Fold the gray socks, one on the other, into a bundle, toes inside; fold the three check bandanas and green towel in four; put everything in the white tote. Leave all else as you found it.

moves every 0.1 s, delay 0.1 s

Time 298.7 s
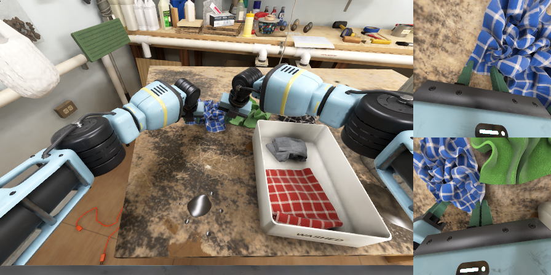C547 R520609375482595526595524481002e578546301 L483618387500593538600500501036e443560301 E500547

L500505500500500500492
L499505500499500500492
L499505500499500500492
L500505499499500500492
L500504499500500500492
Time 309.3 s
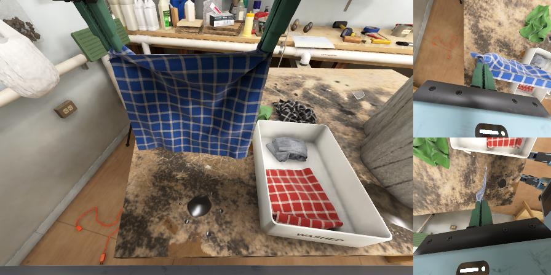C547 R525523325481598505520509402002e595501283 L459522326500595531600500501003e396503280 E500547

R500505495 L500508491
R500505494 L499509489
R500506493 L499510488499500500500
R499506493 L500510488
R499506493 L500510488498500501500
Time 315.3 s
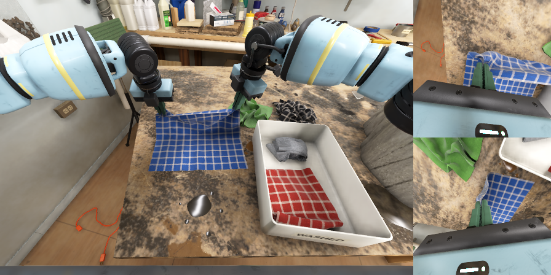C547 R525582362486598514544519412002e586530298 L461583359500596529600500501003e402532295 E500547

R502505479498492493500e504492497 L502503482502500501500
R503507480498493493500e503494498 L503506481
R502508480498493493500 L502508481501501500500
R502512480497492493500 L502512481501501500500
R502511482498492493500 L502510482502500499500
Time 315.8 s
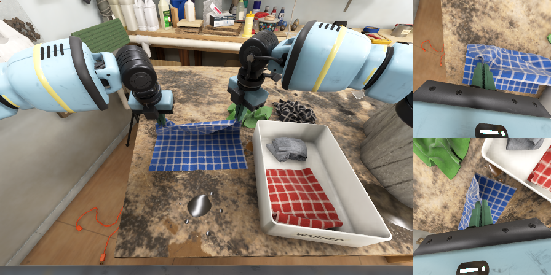C547 R527586350498600509559508420002e588528297 L462587349499595532600501500003e396533292 E500547

R503513482498492493500 L502512482
R502513482498493493500 L502512483501500500500
R502513483498493493500 L502512484
R502513484498493493500 L502512484501500500500
R502514485498493493500 L502513484501499500500e496503498
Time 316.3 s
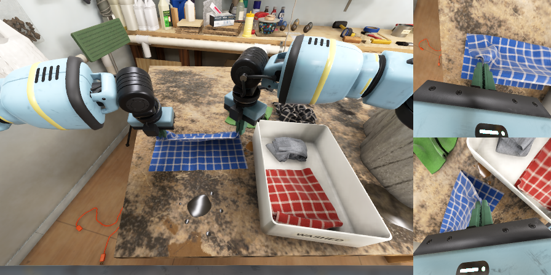C547 R528593341509599506570498428002e588529297 L463594340499594535600500500003e393536290 E500547

R502515485498493493500 L502514485501499500500e498502499
R503516486498493493500 L502514486501500500500
R503517487498493494500 L501515486501500500500
R502518488498493494500 L501516488
R502517489498493494500 L501516489501499500500
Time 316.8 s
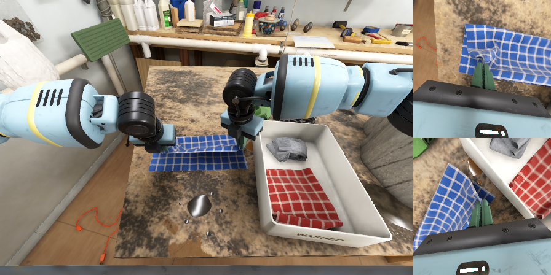C547 R529602333521598505578487438002e586532298 L464601332499593537600500501003e392539290 E500547

R502518490498493494500 L501517489502499500500
R502519491498494496500 L501517491502500500500
R501519492498495497500e494504502 L501518492
R501519493498495497500e494506502 L501517493502500501500
R501516495499495497500e495508502 L500514494
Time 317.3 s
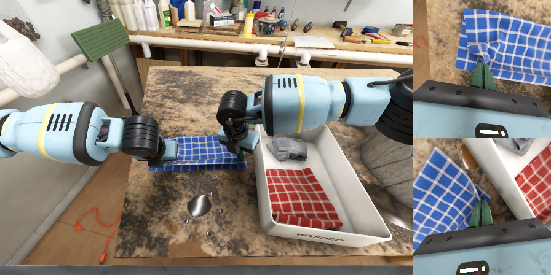C547 R530612329527596504583478448002e583535299 L464611328499592540600501502003e392545290 E500547

R502512497499496498500e498506501 L500511496501500500500
R501505499 L500506498
hold
hold
hold
R500501497 L500500498
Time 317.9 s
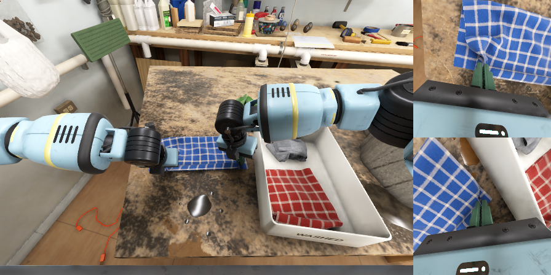C547 R530615328529596504584477451002e582537300 L465614327499591541600500502003e392546290 E500547

R500501495 L500500496
R501501493 L499501495
R501501492500500499500 L499501494
R501502493 L500502494
R500502495 L500503494
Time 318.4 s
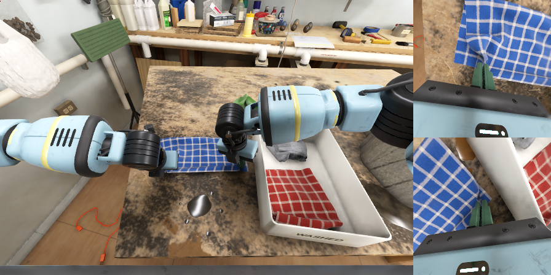C547 R530616324529596504584476451002e583537300 L464614324499591541600500502003e391547290 E500547

R500503496499500499500 L500504495
R500504496 L500505496
R501504497499500499500 L500505497
R501503499 L500505498
hold
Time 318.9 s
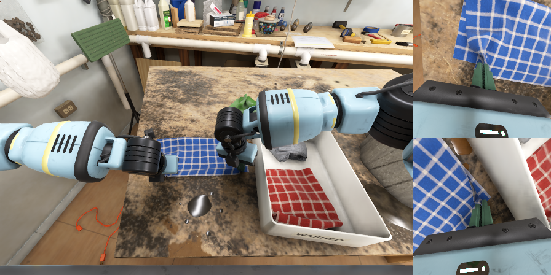C547 R530618323530595503584475451002e583538300 L464617322499591541600500502003e391549289 E500547

R500501500500500499500
hold
hold
hold
L500502500500500499500
L500503500
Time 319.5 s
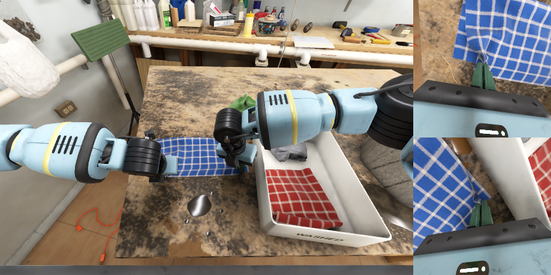C547 R530618323531595503583474451002e582538300 L465617322499591541600500502003e391549289 E500547

hold
L500502499
hold
hold
L494503500500500500540e496497498
L488503500500500500540
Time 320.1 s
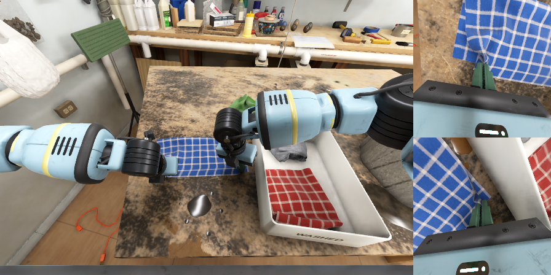C547 R530618323531595503583474451002e582538300 L464617322500591541600499502003e390548289 E500547

L484503500499500501540
L484504500499500501540
L488504500500500501540
L494503500500500501539
hold
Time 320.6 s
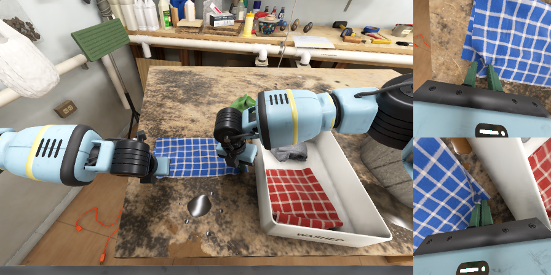C547 R530618322531595503583474451002e582538300 L459618322500591541600499502037e386548286 E500547

L499502500
hold
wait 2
R503500500500500500520 L500499500
R506499499 L499496500
R508498499 L500493501
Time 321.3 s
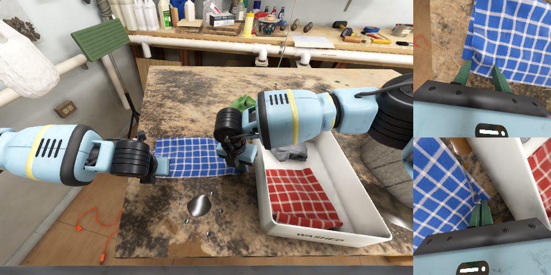C547 R531617322531595503583474451013e583537299 L459617321499591541600500502048e386547285 E500547

R507498499 L500493501
R504499499 L500496500
L500498500499500501500
R500500500500501501500
L500500500500500500500
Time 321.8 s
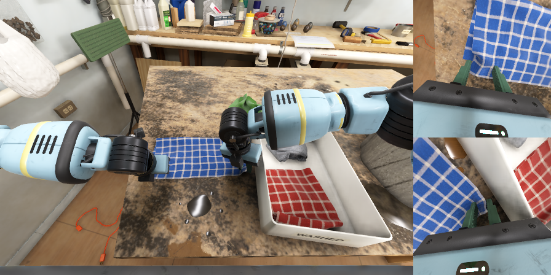C547 R533617322531595503583474451022e586537299 L458615322499592540600501502048e386546286 E500547

R500501500500500500500
hold
R500499500 L500500500
R500492501500499500500 L500495500
R499485502500498501500 L501489499501499500500
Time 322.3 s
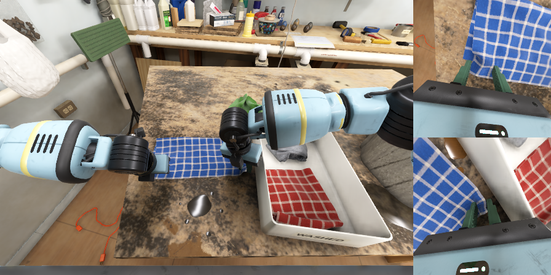C547 R533616322531595503583475451022e586536299 L458615322499592540600500502048e386546285 E500547

R498479504500496501500 L501485498502499500500
R497477506500495502500 L502484497502500500500
R495478509500494503500 L503484497e500491500
R494481512500492504500 L504487497e503490502
R491482516500491505500 L505488497501500500500
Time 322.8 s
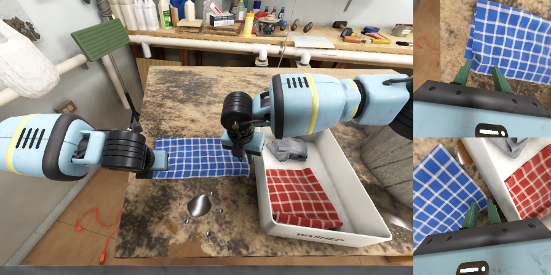C547 R532606326527596506588478459022e587531298 L459607320499590543600500502048e386542286 E500547

R490484518500492506500 L505490496
R487484522500492506500 L507489497
R487487524499491505500 L508491497
R485489526499491505500 L509493496
R484491527500492505500 L510495496
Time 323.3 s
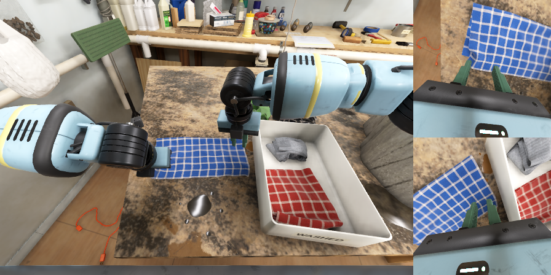C547 R525597337516598508596487474022e584530298 L463601318499590543600500502048e389540288 E500547

R486494524500493504500e486499503 L509497497501500500500
R490497519500495503500 L507498498
R495499510
R498500503
hold
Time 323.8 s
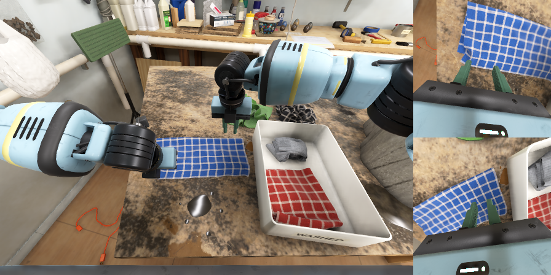C547 R520595346509599508598492483022e579531300 L466600317499590544600500503048e391539289 E500547

R500500500
R499501501500499501540 L501501500500500500514
R490502504500498501500 L505501501502500500500
R480504508499496502500 L511502502503500500500
R470507511499493503500 L516504503505500500500
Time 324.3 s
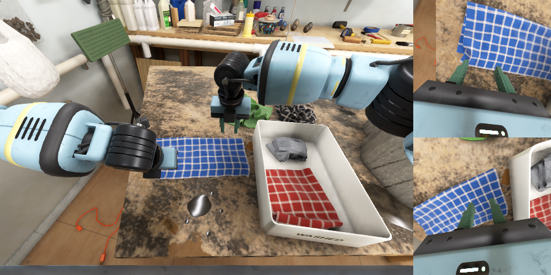C547 R517596347508599509599493485049e575532301 L468601318499589546600500502062e393540291 E500547

R467510513499492503500 L520506505506500500500e522503512
R468513512498492503500 L522507505507500500500e526503513
R472515510498492503500 L523508506507500500500
R476518506499493503500 L524510508505500500500
R480517504500495502500 L525511509503500500500
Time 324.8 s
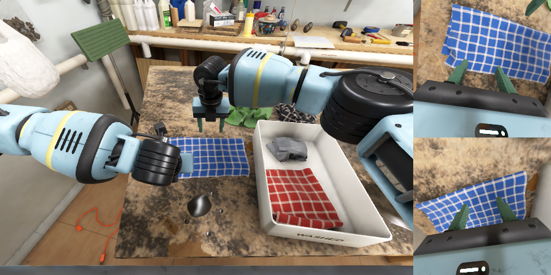C547 R501602353501600506600499499062e559539302 L479604320498583555600500503062e407543297 E500547

R484522502 L526514512502500500500
R487524501 L525516514
R492522501 L521515513e521508505
R496517501 L516511509
R498509500 L509505505
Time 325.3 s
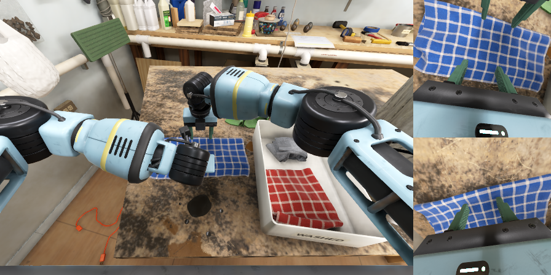C547 R494613354500600505600500502062e552546302 L492612327498582557600500503062e419548301 E500547

hold
hold
hold
R500503500 L500504500500501500500
R499507500 L500508501
